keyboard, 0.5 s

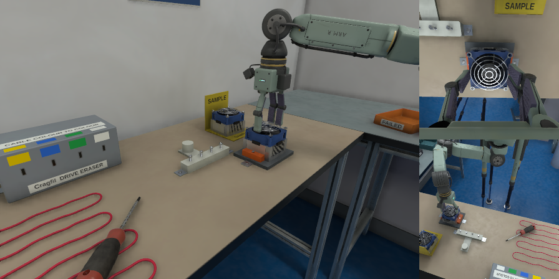R 161 226 646, 0 100 0, 70 0 71, 74. Base. Camera 1128, 0 40 92, 100 -1 0

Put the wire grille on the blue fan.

> f4 x4
